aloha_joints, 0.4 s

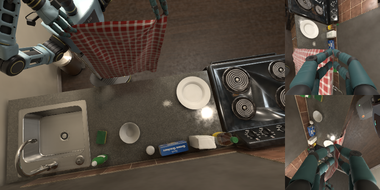R joints 163 39 -82 95 134 -115 -77, 260 -137 1569, 47 8 -88, -76 54 -36, 0, tips 18 0 130, 19 10 132, -19 12 131, -19 -1 129. L joints 144 38 -93 77 -72 82 5, 524 144 1587, 70 -30 -65, 44 -53 72, 0, tips 18 5 132, 19 -6 132, -19 -6 132, -19 7 133. Torso joints 857. Camera 740 -278 2153, -13 17 -98, 81 59 -1
[2.515, 0.659, -1.615, 1.351, -1.253, 1.424, 0.090, 0.00, 0.018, 0.005, 0.132, 0.019, -0.006, 0.132, -0.019, -0.006, 0.132, -0.019, 0.007, 0.133, 2.837, 0.688, -1.434, 1.658, 2.336, -2.003, -1.338, 0.00, 0.018, 0.000, 0.130, 0.019, 0.010, 0.132, -0.019, 0.012, 0.131, -0.019, -0.001, 0.129, 0.857]

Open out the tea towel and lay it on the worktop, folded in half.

[2.506, 0.682, -1.621, 1.415, -1.265, 1.401, 0.125, 0.00, 0.019, -0.021, 0.116, 0.019, 0.032, 0.105, -0.019, 0.032, 0.104, -0.019, -0.032, 0.104, 2.833, 0.706, -1.440, 1.710, 2.342, -2.002, -1.303, 0.00, 0.019, 0.022, 0.116, 0.019, -0.028, 0.106, -0.019, -0.021, 0.109, -0.019, 0.028, 0.107, 0.857]
